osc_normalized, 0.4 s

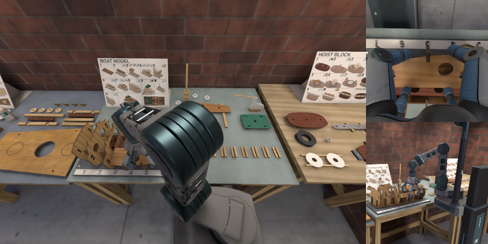R 302 336 57, 0 0 -100, 70 71 0, 107, tips 0 -56 157, 68 0 158, 0 71 158, -69 0 158. Base. Head 0 52. Camera 16 163 665, 62 0 -78, 0 -100 0

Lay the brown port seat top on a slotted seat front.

[0.000, -0.006, -0.020, 0.000, 0.000, 0.000, -0.15, 0.000, -0.006, 0.002, 0.006, 0.000, 0.000, 0.000, 0.000, 0.000, 0.000, 0.000, 0.000, 0.000, 0.000, 0.000, 0.000, 0.000]
